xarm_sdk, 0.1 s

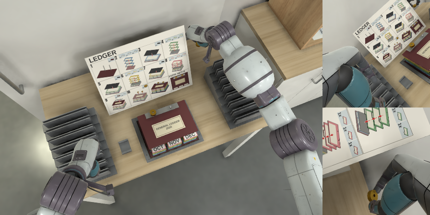R 1083 -296 122, 20 -36 -91, 86 51 -1, 7, tips 22 38 153, 23 79 155, 9 54 84. L 687 271 268, 0 1 -100, -96 27 0, 22, tips 21 -28 153, 22 -88 155, 9 -54 92. Base. Camera 464 124 1114, 35 -13 -93, -36 -93 -1
right.set_servo_cartesian([1082.9, -296.2, 121.6, -179.3, 24.6, 120.8])
right.set_gripper_position(53)
right.move_thumb(21.5, 38.4, 153.0)
right.move_index(23.3, 78.7, 155.0)
right.move_middle(8.9, 53.9, 83.9)
left.set_servo_cartesian([687.5, 271.3, 268.2, 179.9, 0.3, -105.8])
left.set_gripper_position(160)
left.move_thumb(21.2, -28.2, 153.0)
left.move_index(22.1, -88.1, 154.7)
left.move_middle(8.8, -53.8, 92.3)
base.move(0.0, 0.0, 0.0)

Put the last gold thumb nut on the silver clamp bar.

right.set_servo_cartesian([1058.3, -296.5, 165.5, -179.1, 24.5, 120.8])
right.set_gripper_position(0)
right.move_thumb(22.3, 46.1, 150.9)
right.move_index(24.3, 70.6, 152.7)
right.move_middle(8.8, 53.7, 81.1)
left.set_servo_cartesian([687.5, 271.4, 268.1, 179.9, 0.4, -105.8])
left.set_gripper_position(159)
left.move_thumb(21.4, -28.8, 153.0)
left.move_index(22.1, -87.7, 154.6)
left.move_middle(8.8, -53.4, 91.7)
base.move(-0.1, 0.1, 0.0)
